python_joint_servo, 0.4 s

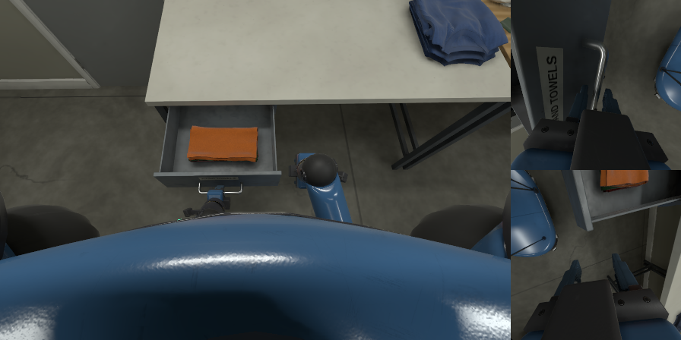R joints -22 -21 140 -8 -101 -70, 341 -140 851, 34 0 -94, 94 0 34, 59. L joints -41 -35 115 -29 -55 -38, 313 130 703, 60 0 -80, -80 0 -60, 30. Torso joints 625. Base. Head 0 69. Camera 86 0 1525, 36 0 -93, 0 -100 0
right.servo_j([-0.387, -0.366, 2.449, -0.132, -1.756, -1.228])
right.gripper.move(0.059)
left.servo_j([-0.714, -0.608, 2.014, -0.503, -0.955, -0.655])
left.gripper.move(0.030)
torso.move(0.625)
base.move(0.000, 0.000, 0.000)
head.move(-0.002, 1.201)

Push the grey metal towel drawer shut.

left.servo_j([-0.696, -0.597, 1.999, -0.495, -0.943, -0.673])
